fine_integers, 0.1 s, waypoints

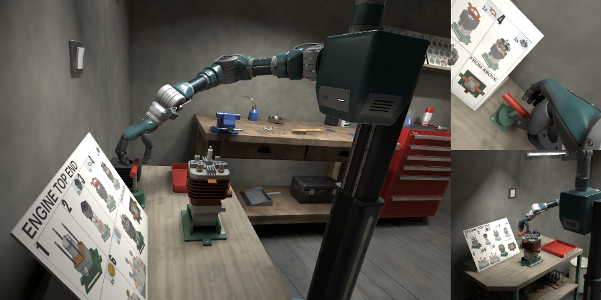R 640 -147 956, 0 0 -100, 98 20 0, 38, tips 15 20 124, 21 74 125, 4 73 125, -12 74 122, -27 76 109. Base. Camera 574 645 1265, -26 -92 -30, -97 23 12
63979,-14722,95564,-19821,-24333,9,3798,1503,2042,12428,2097,7357,12538,408,7322,12510,-1242,7388,12174,-2749,7607,10898,0,0,0

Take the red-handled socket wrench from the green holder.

64048,-14755,94791,-19804,-24264,72,3818,1537,2002,12410,2094,7375,12514,407,7226,12466,-1245,7375,12173,-2742,7592,10898,-62,-58,3
